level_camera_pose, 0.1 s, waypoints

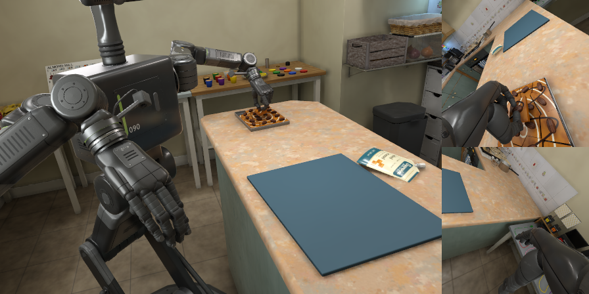R -139 325 447, 0 100 0, 79 0 -61, 96, tips 15 -12 123, 21 106 124, 4 106 125, -13 107 122, -28 104 102. L 131 491 1411, 1 100 -1, -53 1 85, 3, tips 18 -33 106, 19 -58 108, 6 -45 63, -10 -43 56, -22 -42 51. Base. Camera 1458, -4 42 91, 99 10 0
R465581362500600500579500439096t500500500i500500500m500500500r500500500l500500500 L533623603501600499447501585003t500500500i500500500m500500500r500500500l500500500 B500500500

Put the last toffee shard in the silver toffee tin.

L514625625500600499443501582000t500495497i501506497m500501500r500501500 B501500500
